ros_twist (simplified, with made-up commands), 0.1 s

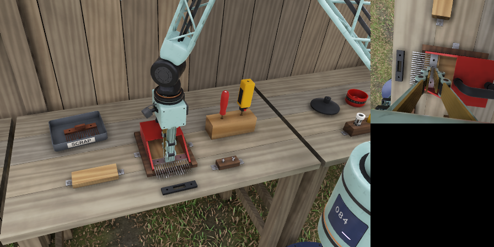R 583 -396 46, 0 0 -100, 0 -100 0, 11. Base. Camera 807 396 825, -26 -74 -61, -95 31 3

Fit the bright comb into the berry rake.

twist: {linear: {x: 0.001, y: 0.000, z: -0.006}, angular: {x: 0.00, y: 0.00, z: 0.00}}
gripper: {position: 0.024}
cmd_vel: {linear: {x: 0.000, y: 0.000}, angular: {z: 0.00}}
